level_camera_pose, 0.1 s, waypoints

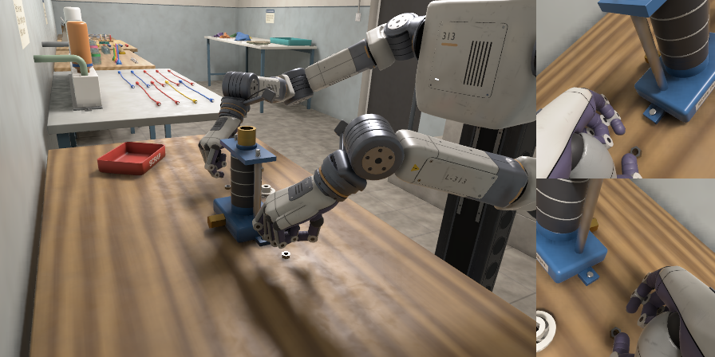R -84 346 845, 16 98 -14, -64 0 -77, 13, tips 17 27 106, 17 67 107, 6 43 71, -10 41 62, -22 40 56. L 41 348 567, 0 98 21, 100 0 1, 14, tips 17 -27 106, 17 -66 108, 6 -45 70, -10 -41 62, -22 -40 55. Base. Camera 1136, 1 38 92, 100 -3 0
R479587461516598486436500423013t500500500i500500500m500500500r500500500l500500500 L510587392500598521600500501014t500500500i500500500m500500500r500500500l500500500 B500500500

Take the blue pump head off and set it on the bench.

R479585461516598486435500424013i500501500m500500503r500500503l501500503 L510585392500598521600500501014i500499500m500501504r500500504l500500504
